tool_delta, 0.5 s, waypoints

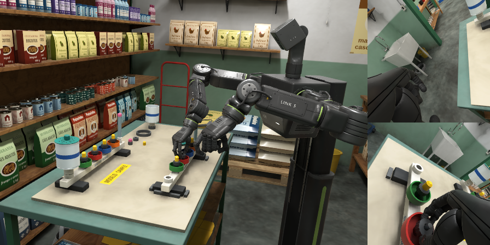R 19 496 1243, 1 100 2, -71 2 -70, 18, tips 7 22 103, 21 52 105, 5 54 105, -8 34 51, -17 33 47. L 94 334 844, 0 100 1, 91 -1 41, 28, tips 13 -11 90, 13 -67 92, 5 -37 62, -9 -34 55, -18 -33 50. Base. Camera 598, 1 28 96, 100 -5 0

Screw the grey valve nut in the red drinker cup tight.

R500503499499502584484t513526490i497486495m500486493r500500497l500501497 L499501500500500500501t499500500i500500500m500500500r500500500l500500499 B500500500
